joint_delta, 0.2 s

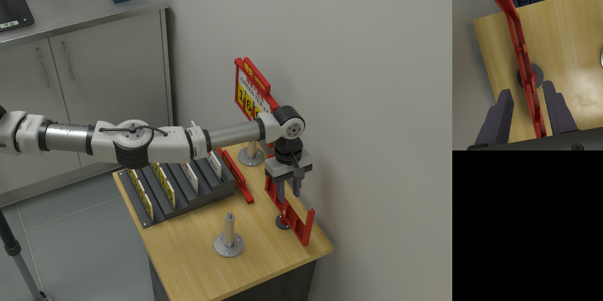R joints 23 88 -88 31 -105 88 83, 958 -135 124, 5 -20 -98, -96 -27 0, 34. Torso joints 674. Camera 623 -1024 1288, 13 67 -73, 99 -17 1

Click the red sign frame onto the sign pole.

R497483494495494482500500
